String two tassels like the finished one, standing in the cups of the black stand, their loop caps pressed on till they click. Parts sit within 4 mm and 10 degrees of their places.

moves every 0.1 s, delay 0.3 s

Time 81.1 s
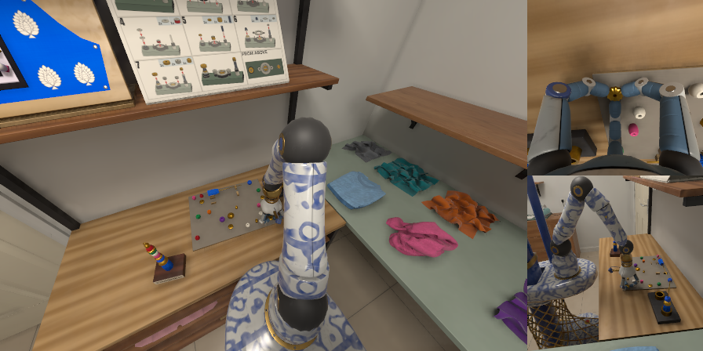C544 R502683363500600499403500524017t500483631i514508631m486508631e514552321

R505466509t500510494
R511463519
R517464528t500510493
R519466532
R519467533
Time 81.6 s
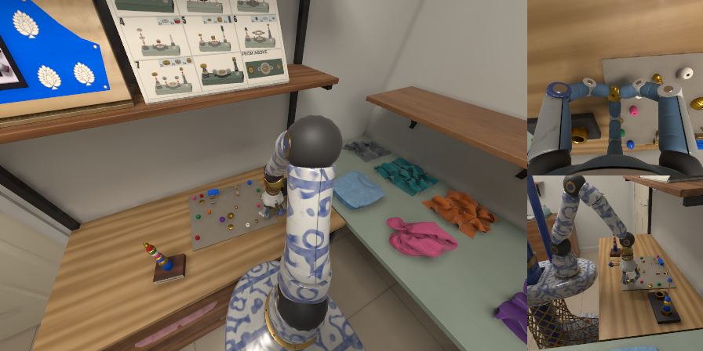C544 R505668367500600499403500524015t500483632i513507631m487507631e517547313

R520467534
R520467534
R520467534
R520468534
R520471535i490493494
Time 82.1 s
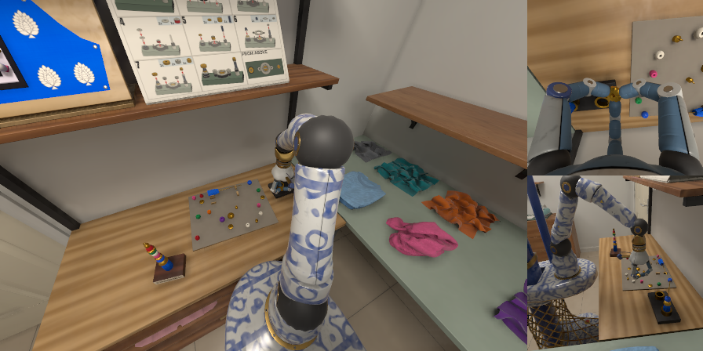C544 R516649385500600499403500524015t500483632i513507631m487507631e521548314

R521474536
R522481537
R522489538
R522496538
R520500536
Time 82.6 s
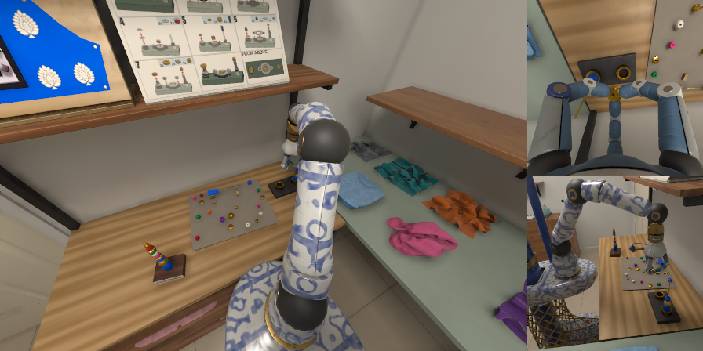C544 R529633407499600499403500525015t500483632i513507631m487507631e525556325

R516501528
R511502518
R505501509t500511492m510493493
R501501503
R500500501
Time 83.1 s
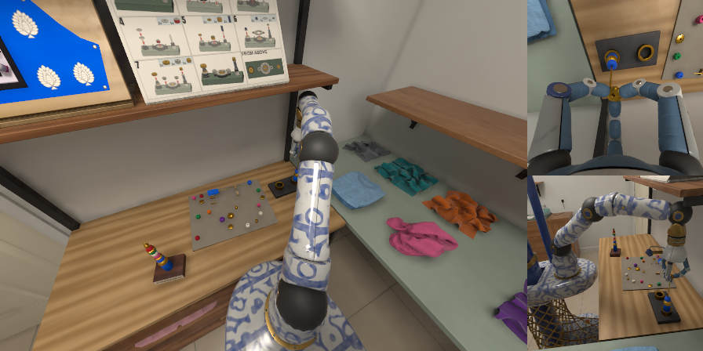C544 R538633421499600499403499525015t500483632i513507631m487507631e529572340

hold
hold
hold
R500500498
R501500496
R501500495t500511491i491493494
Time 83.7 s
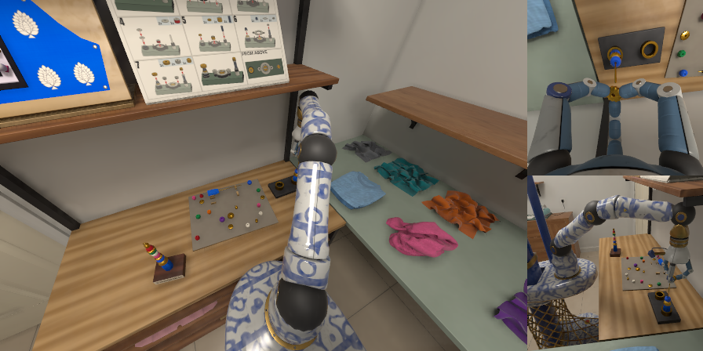C544 R538633421499600499403499525015t500483632i513507631m487507631e529573341

R501500496
R501500496
R502501496
R501502497
R500504499
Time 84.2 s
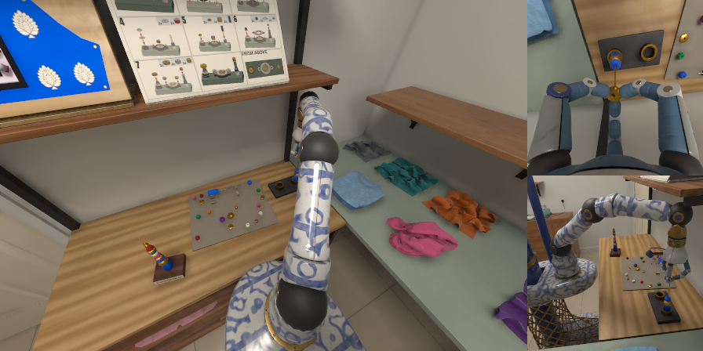C544 R538633419499600499403499525015t500483632i513507631m487507631e529570339

R500505500
R500505500
R500504500
R499504500
Ri492492494m509492494
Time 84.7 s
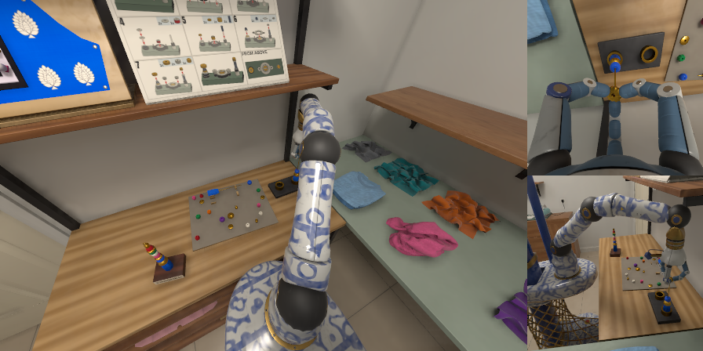C544 R538635419499600499403499525015t500483632i513507631m487507631e530569338

hold
hold
Rt500509492i494494496m507494496
Rt500508493i497496498m504496497
R500502500t500507494i498497499m503497498
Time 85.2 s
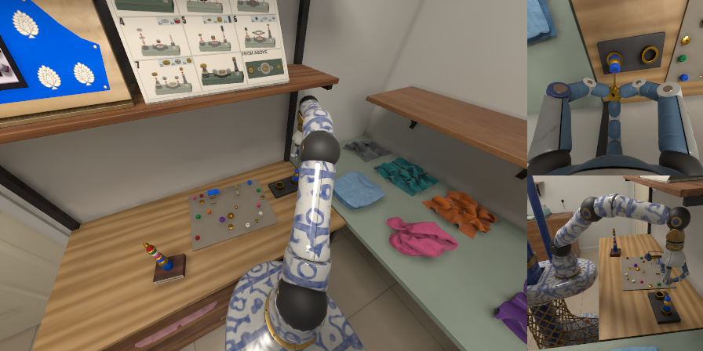C544 R538636419499600499403499525016t500483632i513507631m486507631e530569338

R500505500t500506495i499498500m502498499
R500508500t500505496m501498500
R500513500t500504497i499498500m501498500
R501520500t500504498i499498499
R501524499
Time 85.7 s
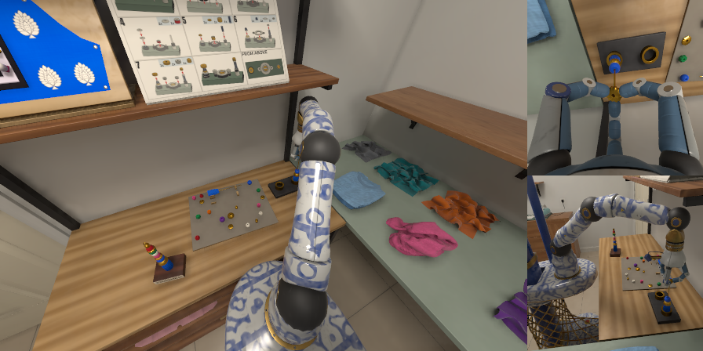C544 R538638419499600499403499525017t500482631i514508632m486508632e530569339

R500527500m501498499
R500527500t500503498i499499499m501499499
R500522500t500501500i500499500m500499500
R500516500t500499500i501500500m499500500
R500508500t500498500i501501500m499501500
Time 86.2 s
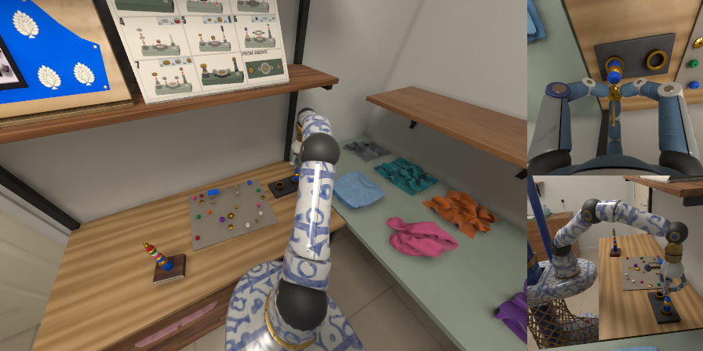C544 R538652419499600499403499525018t500482632i514508632m485508632e530572340

R500502500t500498500i502501500m498501500
Rt500497500i503502500m498502500
Rt500496500i505503500m495503500
hold
Rm497502500
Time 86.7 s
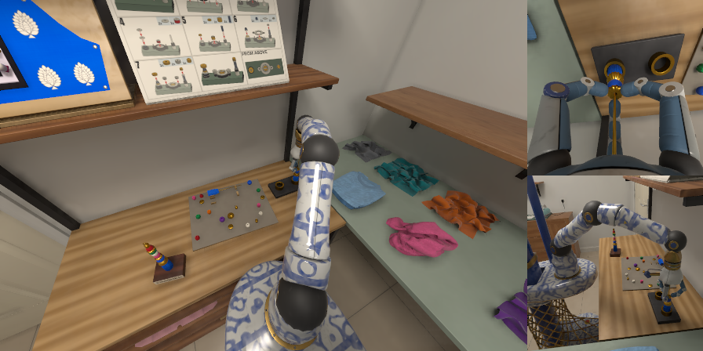C544 R538656419499600499403499525022t500480632i516509632m484509632e531573341

R500499499
R497495497
R493491493t500501500i499500500m501500500
R484492484
R475496476
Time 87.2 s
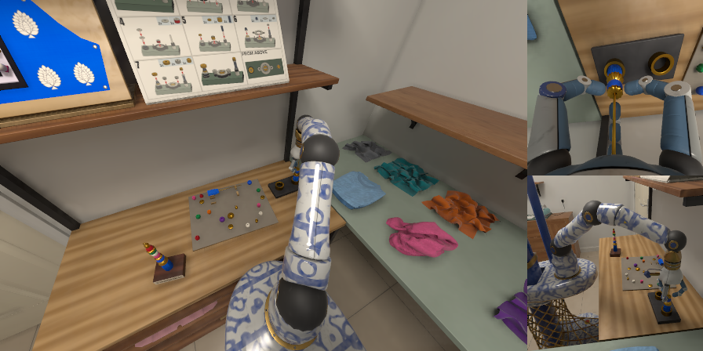C544 R537654418499600499403499525031t500476632i520511632m480511632e530572340

R469503472
R465510471
R464514471e489485485
R463516472
R463517473
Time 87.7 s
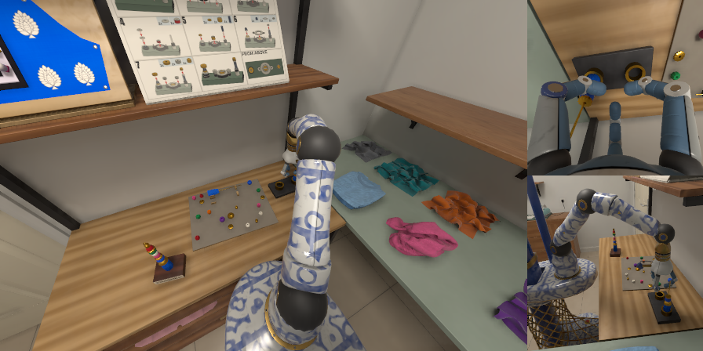C544 R523655406500600500403500525029t500478632i519511632m481511632e524560331

R463517473
R464517473
R465518474
R467518475
R470518477
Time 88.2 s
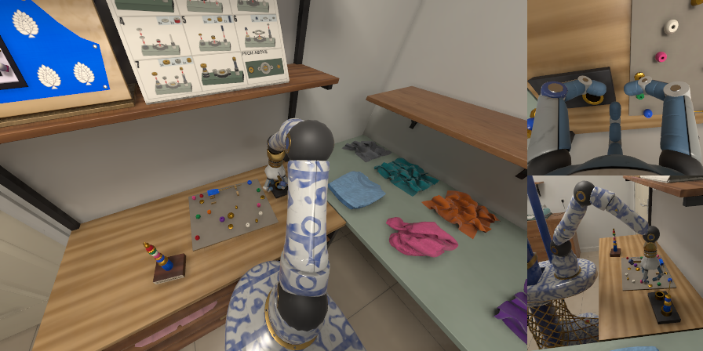C544 R503664390500600500403500525029t500478632i519511632m481511632e517555325

R477515483
R485510490
R493505495
hold
R500500500
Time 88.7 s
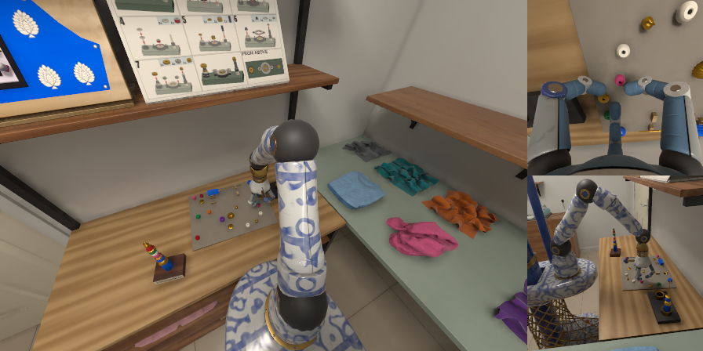C544 R489673380500600499403500525029t500478632i519511632m481511632e510555325

hold
R500500500
R501504500
R501509500
R500513500
R500514500t500501500i498499500m502499500
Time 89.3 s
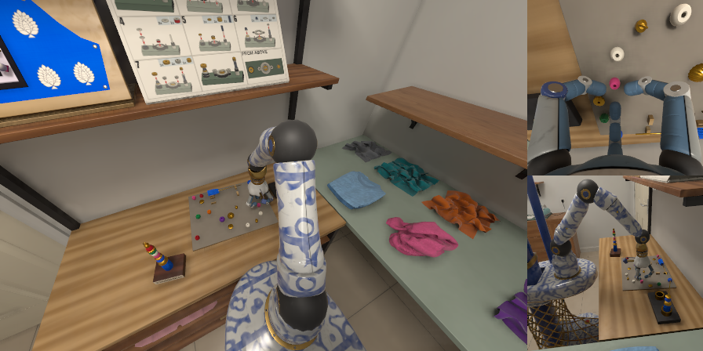C544 R488674380500600499403500525029t500478632i519511632m481511632e510555325

R500514500t500504500i496498500m504498500
R500512500
R500507500t500504500i496498500m504497500
Rt500503500i496498500m504497500
Rt500503500i496498500m504497500
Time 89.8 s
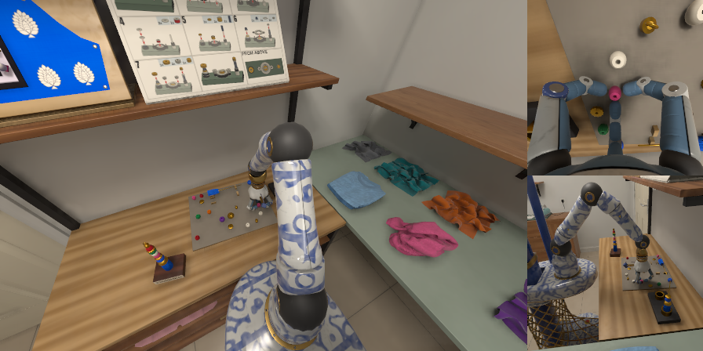C544 R488682380500600499403500525023t500481632i517510632m483510632e509559329

Rt500503500i496498500m504498500
Rt500499500i499500499m501500499
Rt500501499i497498497m503498497
Rt500502498i496497496m505498496
R500494500t500503498i496497497
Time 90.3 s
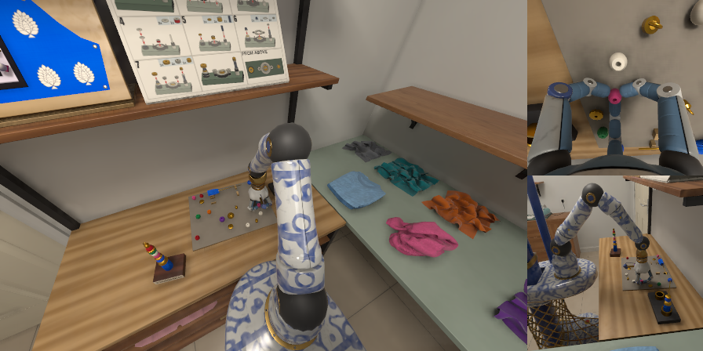C544 R488682380500600499403500525016t500483632i513508633m487507633e509559330

R501487500i496498498m504498498
R503477502
R506469505
R514464512
R521463519
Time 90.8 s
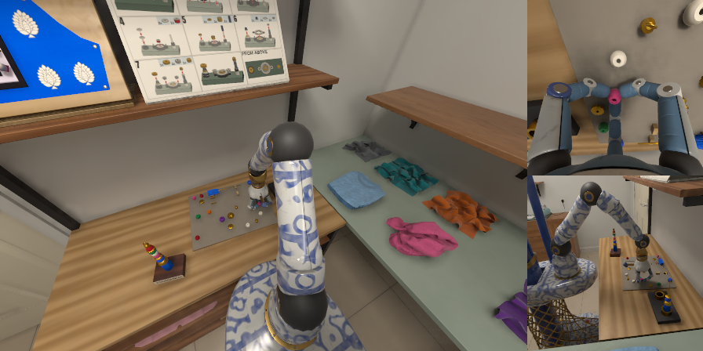C544 R489676380500600499403500525015t500483632i513507632m487507632e510556326

R526465522
R527466523
R527466524
R528466524
R528467523
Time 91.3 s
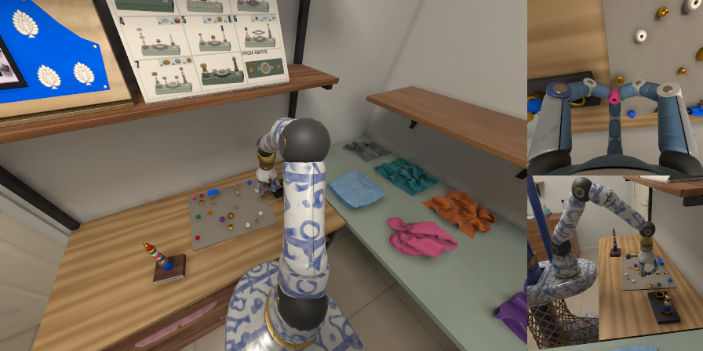C544 R500657390500600499403500525015t500483632i513507632m487507632e516552322

R527467523
R528470525
R529475526
R531482527
R532489527
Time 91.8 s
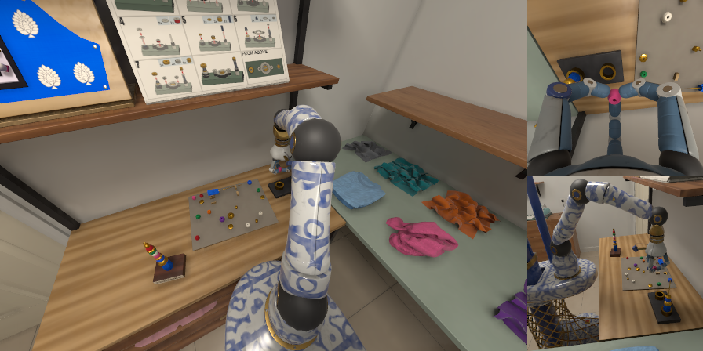C544 R517637404499600499403500525015t500483632i513507632m487507632e521555325

R532495527
R529499526
R523501520
R516502514
R508501507
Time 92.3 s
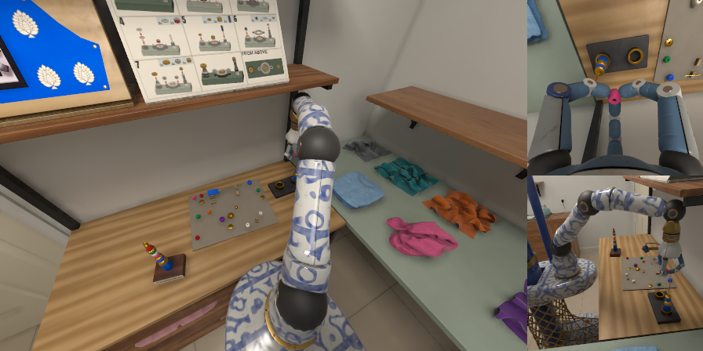C544 R533632417499600499403499525015t500483632i513507632m487507632e528567337

R502500503
hold
hold
R500500499
R500500498
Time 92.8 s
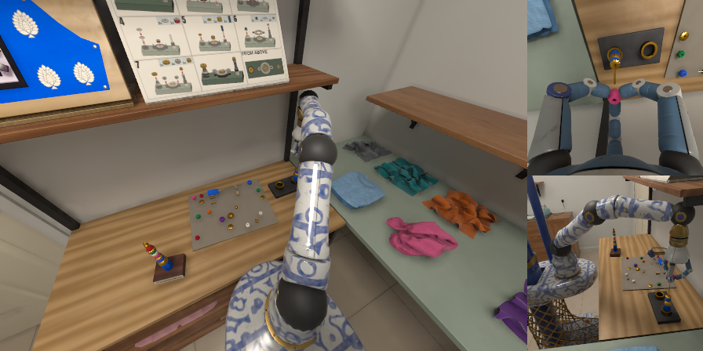C544 R538633421499600499403499525015t500483632i513507632m487507632e529573341

R501501496
R501502495
R501502495
R501502497
R500503499
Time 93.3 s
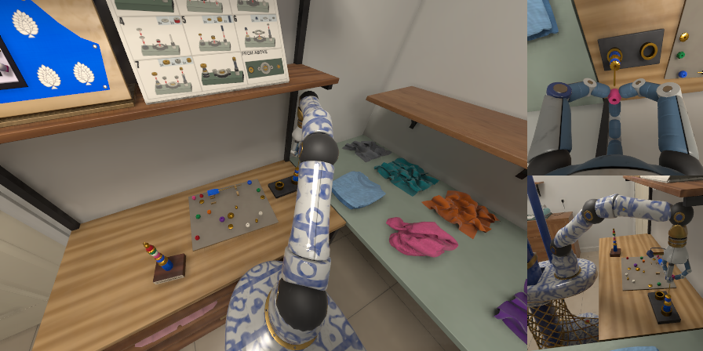C544 R538633420499600499403499525015t500483632i513507632m487507632e530570339

R500503500
R500504500
R500505499
R500505500
hold
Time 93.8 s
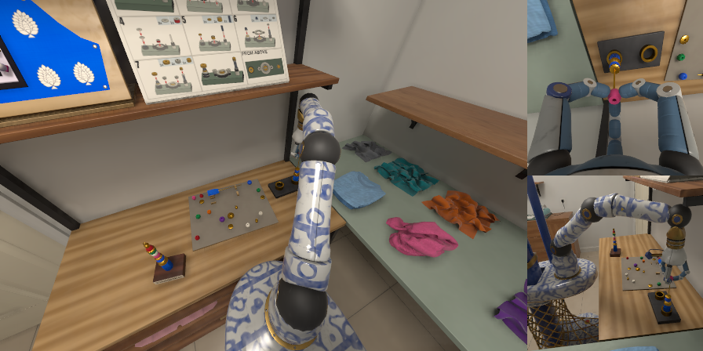C544 R538635419499600499403499525015t500483632i513507632m487507632e530570339

R500501500
hold
hold
R500505500
R500512500
R500519500
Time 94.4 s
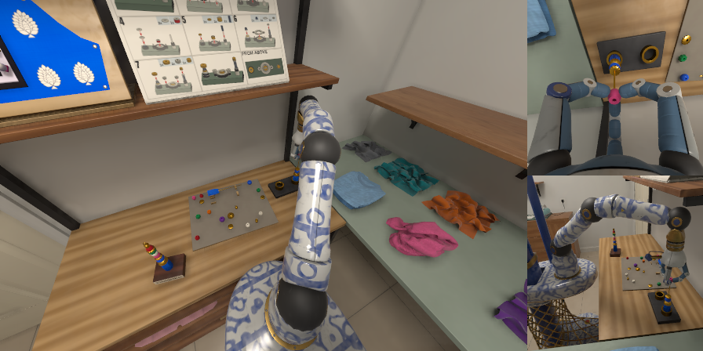C544 R538636419499600499403499525015t500483632i513507632m487507632e530570339

R500524499
R501526499
R501525500i497499499m502498499
R500520500t500501500i499500500m501499500
R500514500t500499500i501500500m500501500
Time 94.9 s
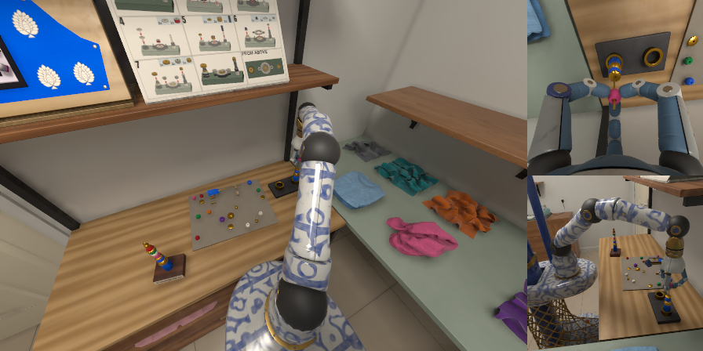C544 R538647419499600499403499525015t500483632i513507632m487507632e530571340

R500507500t500498500i501500500m499501500
Ri502501499m498501499
Rt500497500i502501500m498501500
Ri502502500m498501500
Ri503502500m497502500
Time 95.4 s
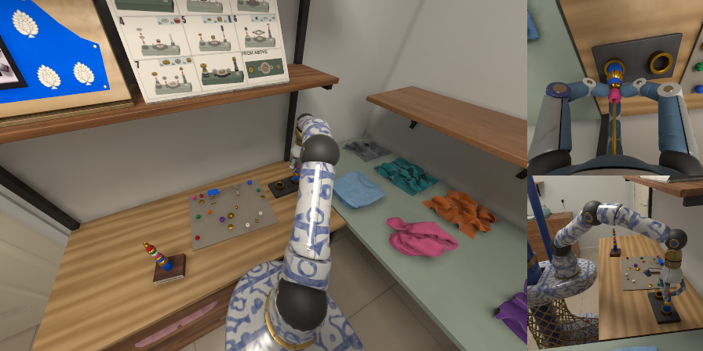C544 R538654419499600499403499525018t500482632i514508632m486508632e531573341

R500498500i502502500
R500492500m498502500
R497485497t500500501i501501501
R486485486
R475489473t500498501i502501501m498501501
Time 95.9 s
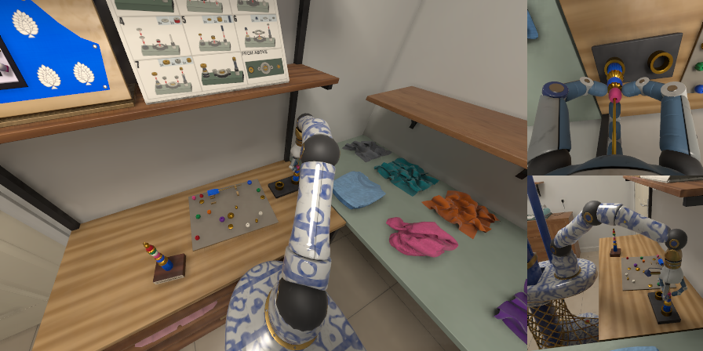C544 R538653419499600499403499525024t500479632i517510632m483509632e531572340

R469497466t500498500i502501500
R466506463m498501500
R465512463
R466514463
R467515463
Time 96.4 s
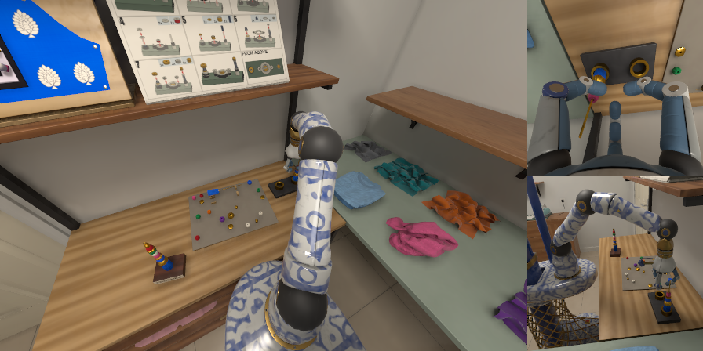C544 R524650405500600500403500525029t500477633i519511633m481511633e525558329

R467515462
R466514463
R466514463
R466515463
R466515463
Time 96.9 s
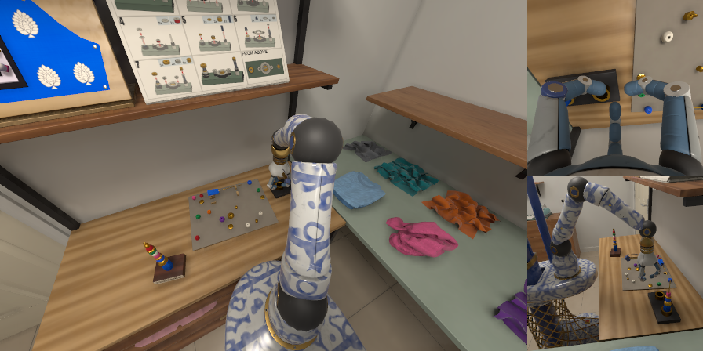C544 R507657386500600500403500525030t500477633i520511633m480511632e517550318

R466515463
R467515464
R469517466
R472518469
R479515477
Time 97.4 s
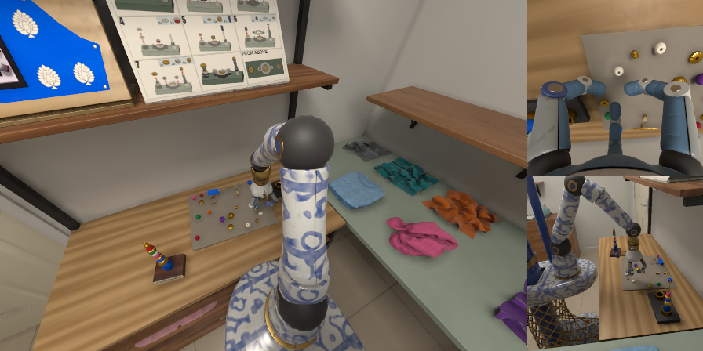C544 R487666364501600500403501525030t500477633i520511633m480511632e510546311

R487511485
R494506493
R498501498
hold
hold
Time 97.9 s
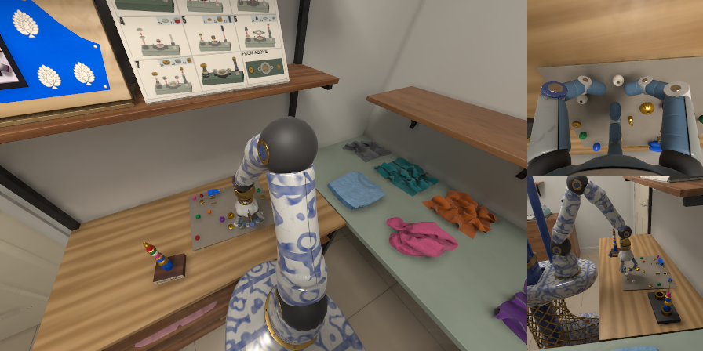C544 R477674352501600499403501524030t500477633i520511633m480511632e504547311

R500505501
R500510501
R500513500
R500514500t500503500i498499500m502499500
R500513500t500506500i496497500m504498500
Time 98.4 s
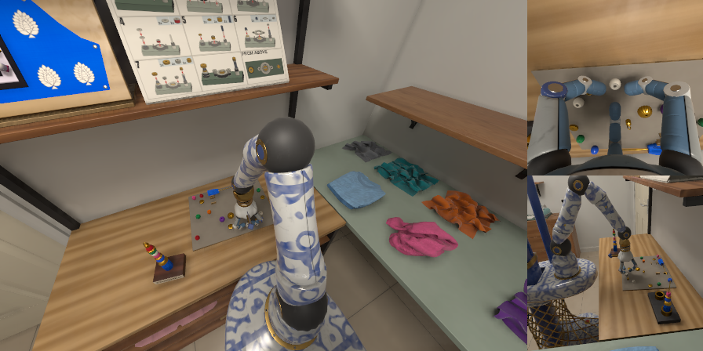C544 R477676353500600499403500524030t500477633i520511633m480511632e504548313

R500511500
R500507500t500504500i496497500m504498500
Rt500503500i496498500m504498500
Rt500503500i495498500m504498500
Rt500504500i495498500m504497500
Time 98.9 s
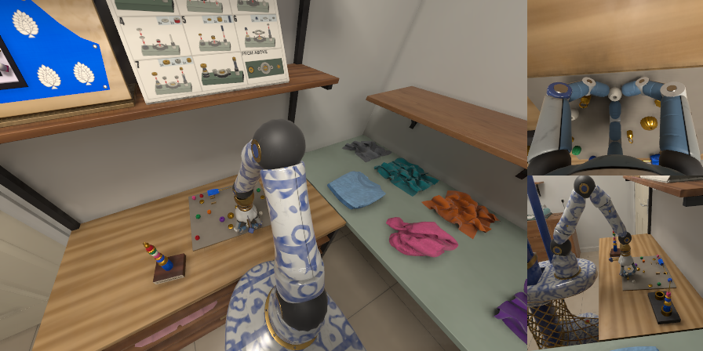C544 R477682353500600499403501524019t500483633i515508633m484509632e502551317

Rt500501498i498499498m502499498
Rt500502497i496497496m504497496
R500499500
R500493500i496498497m504498497
R501486501t500502499m503499498
R504477504
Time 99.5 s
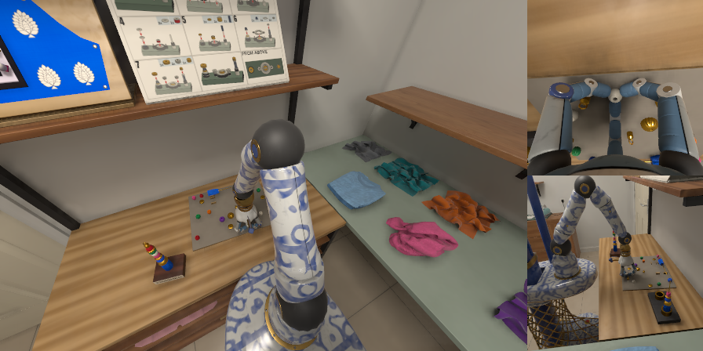C544 R477682353500600499403500524015t500484632i513507632m486508632e502551317

R508470509
R516469518
R523471527
R527473531
R529475532
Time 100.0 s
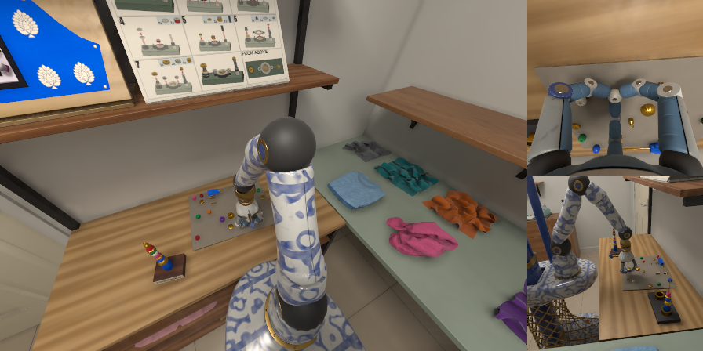C544 R479671356500600499403500524015t500484632i513507632m486508632e507546310

R529476532
R529476533
R528476533
R528476532
R528476532
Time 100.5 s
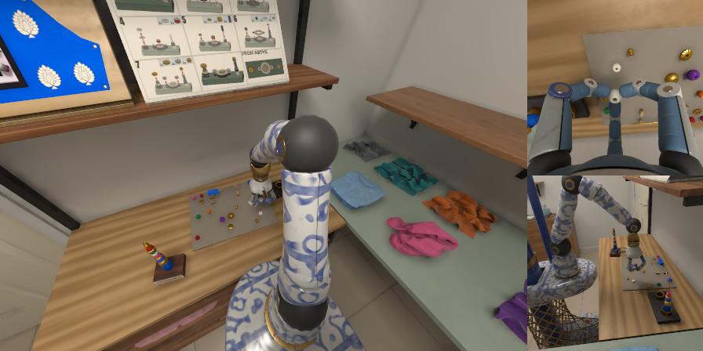C544 R495656373500600499403500524015t500484632i513507632m486508632e514546311

R528475532
R528476532
R529477532
R529479533
R529483533
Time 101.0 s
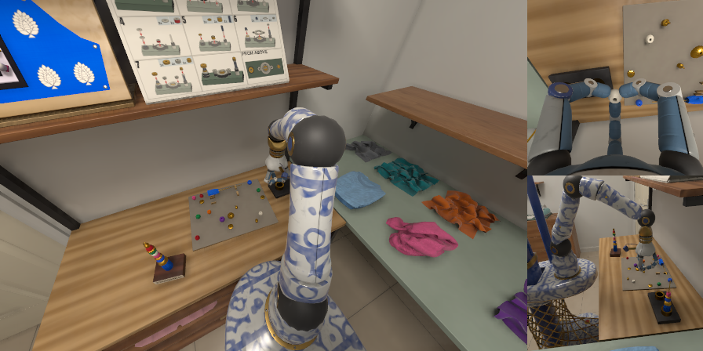C544 R510642391500600499403500524015t500484632i513507632m486508632e519550318

R528488533
R528493532
R527497531
R525500529
R520501523
